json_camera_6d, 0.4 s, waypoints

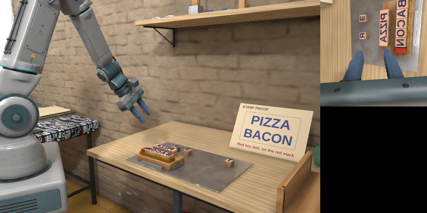R -59 38 1057, 58 75 30, -49 62 -61, 34. Base. Camera 433, -2 -98 -20
{"arm": {"position": [-0.059, 0.038, 1.057], "rotation": [0.652, -0.209, -0.729, -0.487, 0.622, -0.613], "gripper": 0.034}, "base": [0.000, 0.000, 0.000]}

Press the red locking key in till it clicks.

{"done": true}
